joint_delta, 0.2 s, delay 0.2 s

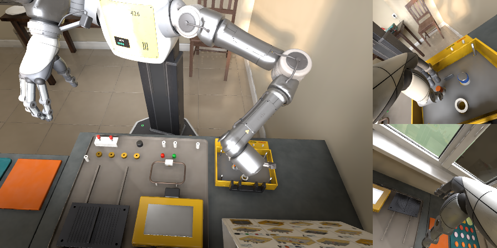R joints 106 40 -66 98 -104 94 -100, 561 38 442, 0 0 -100, 100 0 0, 104, tips 9 -10 133, 25 112 135, 7 113 135, -11 113 131. L joints 19 80 -37 107 102 -100 -133, 372 518 52, 0 0 -100, 95 32 0, 21, tips 15 -32 135, 26 -69 136, 7 -69 136, -11 -43 71. Torso joints 722. Base. Camera 856 467 836, -61 -20 -77, -30 95 0

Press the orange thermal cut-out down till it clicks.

L503508505506509494504498t500498499i499501500m500501500r500500500 B500500500
